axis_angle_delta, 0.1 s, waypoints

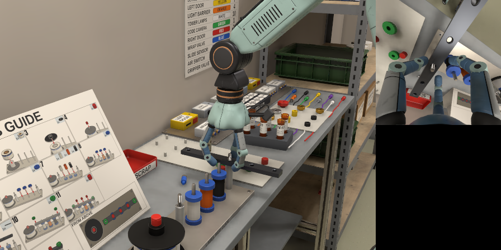R 368 -8 92, 0 1 -100, -2 100 1, 48, tips 0 -32 147, 28 16 146, -28 16 146. Base. Camera -57 858 543, 49 -80 -35, -85 -52 0

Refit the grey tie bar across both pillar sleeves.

position: 0.0 0.0 0.0; gripper: 4.4; thumb: 0.0 0.3 0.0; index: -0.2 -0.1 0.0; middle: 0.2 -0.1 0.0
base: 0.0 0.0 0.0
